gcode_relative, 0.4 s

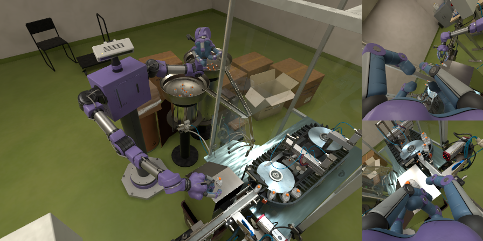R 906 -88 91, 48 69 -54, 2 -62 -78, 0, tips 0 20 149, 24 0 179, 0 -24 106, -60 0 179. L 527 246 534, 63 -76 -16, -77 -62 -15, 15, tips 0 0 179, 34 0 132, 0 -34 132, -34 0 132. Camera 1121 -563 1089, -49 51 -71, 73 68 -2

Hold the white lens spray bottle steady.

T1 G91 G1 X-16.5 Y3.4 Z-14.1 A12.1 B7.3 C-2.7 S0.0
T2 G91 G1 X-6.9 Y-39.1 Z12.9 A-1.8 B4.0 C5.9 S15.1
